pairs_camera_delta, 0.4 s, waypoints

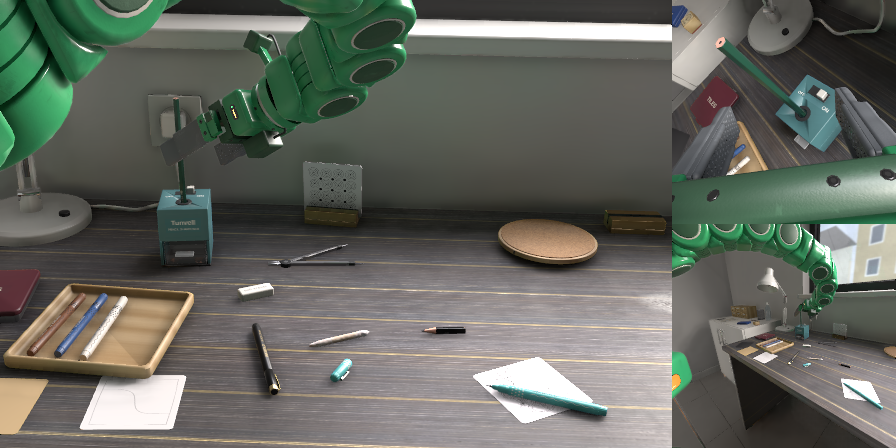R -174 -92 1004, -76 38 52, 54 -7 84, 89. Camera 489, 1 -91 -41

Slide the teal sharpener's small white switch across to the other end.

position x=+33 y=-13 z=-22 rotation rx=-0.1 ry=-0.2 rz=+0.0 grip=+5
